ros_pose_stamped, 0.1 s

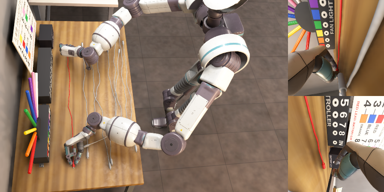R 809 -278 63, 13 -86 -50, 99 8 12, 9, tips 21 37 153, 23 79 155, 9 54 93. L 776 486 14, 5 86 -50, -99 -1 -13, 0, tips 19 -45 152, 24 -71 155, 8 -56 79. Base. Camera 694 1027 1608, -19 -50 -85, -98 13 15
right_pose: {position: {x: 0.8089, y: -0.2777, z: 0.0631}, orientation: {x: 0.608, y: 0.615, z: -0.301, w: 0.402}}
right_gripper: {position: 0.0086}
right_thumb: {thumb_x: 0.0214, thumb_y: 0.0373, thumb_z: 0.1530}
right_index: {index_x: 0.0235, index_y: 0.0786, index_z: 0.1549}
right_middle: {middle_x: 0.0086, middle_y: 0.0540, middle_z: 0.0929}
left_pose: {position: {x: 0.7757, y: 0.4856, z: 0.0142}, orientation: {x: -0.640, y: 0.585, z: 0.313, w: 0.388}}
left_gripper: {position: 0.0000}
left_thumb: {thumb_x: 0.0187, thumb_y: -0.0449, thumb_z: 0.1523}
left_index: {index_x: 0.0242, index_y: -0.0707, index_z: 0.1549}
left_middle: {middle_x: 0.0085, middle_y: -0.0562, middle_z: 0.0787}
base: {forward: 0.0000, left: 0.0000, turn_left: 0.000}

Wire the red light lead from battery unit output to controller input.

right_pose: {position: {x: 0.8080, y: -0.2766, z: 0.0269}, orientation: {x: 0.607, y: 0.619, z: -0.296, w: 0.401}}
right_thumb: {thumb_x: 0.0208, thumb_y: 0.0374, thumb_z: 0.1530}
right_index: {index_x: 0.0234, index_y: 0.0786, index_z: 0.1549}
right_middle: {middle_x: 0.0086, middle_y: 0.0538, middle_z: 0.0925}
left_pose: {position: {x: 0.7752, y: 0.4862, z: 0.0119}, orientation: {x: -0.640, y: 0.586, z: 0.314, w: 0.386}}
left_thumb: {thumb_x: 0.0227, thumb_y: -0.0608, thumb_z: 0.1471}
left_index: {index_x: 0.0272, index_y: -0.0526, index_z: 0.1479}
left_middle: {middle_x: 0.0085, middle_y: -0.0563, middle_z: 0.0787}
base: {forward: 0.0000, left: -0.0002, turn_left: 0.000}
